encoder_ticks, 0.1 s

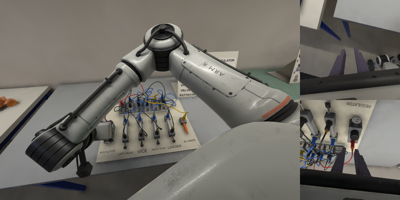R joints 103 -4 -108 107 66 -96 136, 447 11 123, 62 -24 -75, 40 92 3, 27. L joints 68 130 -61 136 105 -68 -171, 268 461 195, 34 0 -94, 0 -100 0, 27. Torso joints 339. Base. Head -30 45. Camera 140 -40 510, 61 -35 -71, -50 -87 0
3218,2001,816,3262,2798,953,3597,27,2821,3532,1356,3596,3244,1273,108,27,339,0,0,2048,1707,2560

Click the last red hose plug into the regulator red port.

3259,2098,878,3358,2852,947,3637,27,2821,3532,1358,3597,3244,1273,109,27,339,0,0,2048,1707,2560
